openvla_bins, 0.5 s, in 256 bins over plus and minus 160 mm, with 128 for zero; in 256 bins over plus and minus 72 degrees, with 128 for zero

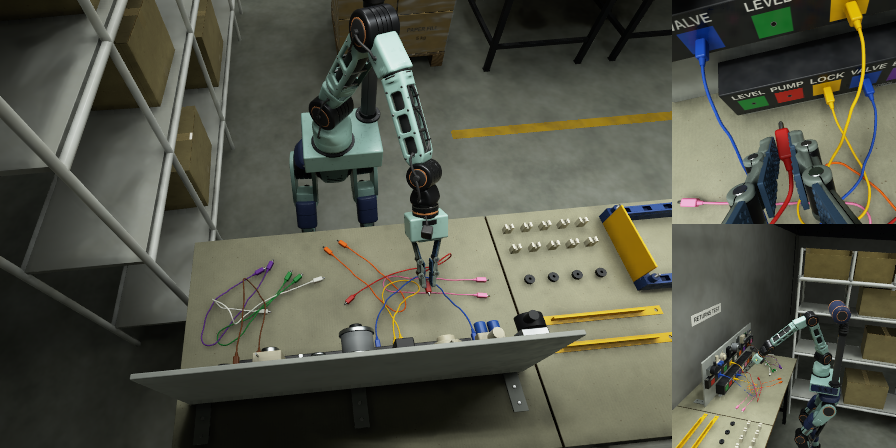R 240 143 1040, 11 93 35, -99 14 -6, 13. Base. Camera 1164, -3 -53 -85

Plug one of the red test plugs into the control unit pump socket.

129 191 133 128 130 132 0 128 128 128
